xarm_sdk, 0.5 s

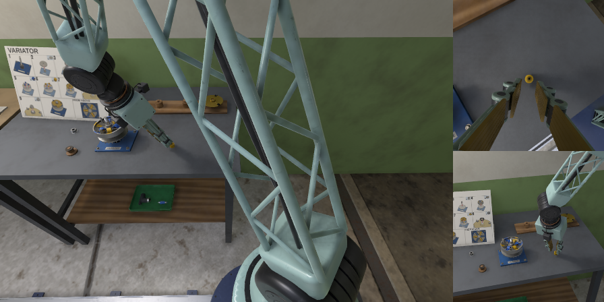R 639 30 65, 9 -35 -93, -97 -25 0, 31. Base. Camera 45 163 607, 55 -40 -74, -59 -81 0
arm.set_servo_cartesian([639.1, 29.7, 64.6, 180.0, -20.9, -75.8])
arm.set_gripper_position(149)
base.move(0.0, 0.0, 0.0)

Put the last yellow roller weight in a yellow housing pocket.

arm.set_servo_cartesian([641.3, 20.8, 27.5, 179.9, -21.0, -75.8])
base.move(0.0, 0.1, 0.0)
